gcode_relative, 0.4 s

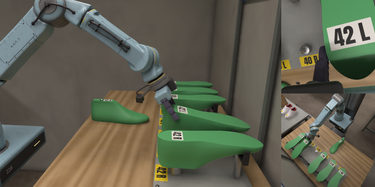R 722 66 150, 55 -1 -84, -3 -100 -2, 66. Base. Camera 689 -705 433, -10 95 -29, 99 10 0

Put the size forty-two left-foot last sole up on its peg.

G91 G1 X-4.1 Y0.0 Z-8.8 A0.0 B-2.7 C0.0 S57.1
